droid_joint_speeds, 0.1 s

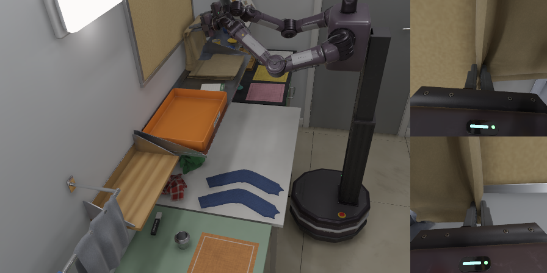R joints 69 6 -36 64 1 -53 -54, 841 -82 637, 98 0 -21, 21 0 98, 7. L joints 71 14 -42 67 -9 -51 -39, 840 111 636, 98 0 -21, -21 0 -98, 7. Torso joints 911. Base. Camera 156 1899 1324, 28 -75 -59, -95 -29 -8

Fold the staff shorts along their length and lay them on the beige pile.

[-0.07, 0.04, -0.04, 0.08, 0.04, 0.00, 0.01, 0.94, -0.09, 0.05, -0.04, 0.10, 0.06, 0.00, 0.01, 0.94, 0.001, 0.000, 0.000, 0.00]
